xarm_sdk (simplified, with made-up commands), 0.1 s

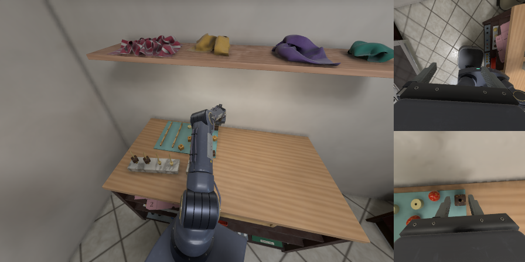R 220 -894 877, 14 -47 -87, -96 -29 0, 43. L 370 245 1285, 0 0 -100, 0 -100 0, 110. Base. Head -64 43. Camera 8 -77 1576, 32 -65 -69, -90 -44 0
right.set_servo_cartesian([220.0, -893.8, 877.1, 179.9, -29.6, -73.1])
right.set_gripper_position(335)
left.set_servo_cartesian([370.4, 244.7, 1284.9, 180.0, 0.1, 0.0])
left.set_gripper_position(850)
base.move(0.0, 0.0, 0.0)
head.move(-64.1, 43.3)

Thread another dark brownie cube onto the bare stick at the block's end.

right.set_servo_cartesian([219.3, -896.7, 870.7, 179.8, -30.1, -73.5])
left.set_servo_cartesian([370.5, 244.9, 1284.8, 180.0, 0.1, 0.0])
base.move(0.2, 0.1, 0.0)
